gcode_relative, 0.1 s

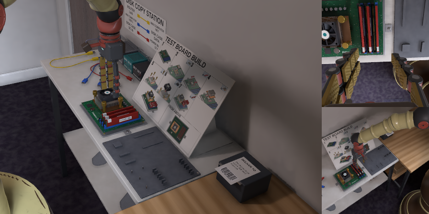R 572 422 171, 0 0 -100, -9 -100 0, 60. Camera 42 -562 830, 51 67 -55, 81 -58 4

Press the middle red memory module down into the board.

G91 G1 X6.4 Y2.1 Z-15.6 A0.0 B0.0 C0.0 S19.7
